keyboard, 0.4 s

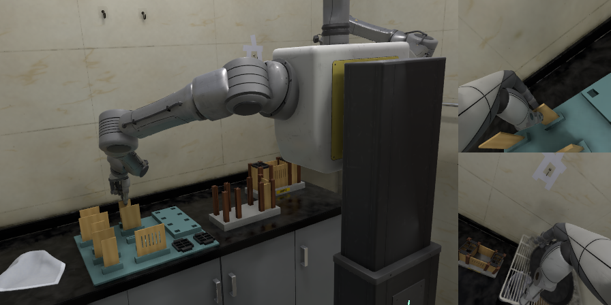R 370 114 1667, 0 100 0, -39 0 92, 104, tips 9 -10 133, 25 112 135, 7 113 135, -11 113 131. L -442 529 1378, 1 100 0, 51 0 -86, 1, tips 16 -38 134, 17 -63 135, 6 -47 80, -11 -43 71. Base. Camera 647, -1 25 97, 100 5 0

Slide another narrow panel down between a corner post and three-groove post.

L> f3 x1 thumb 2 -5 0 index 1 5 0
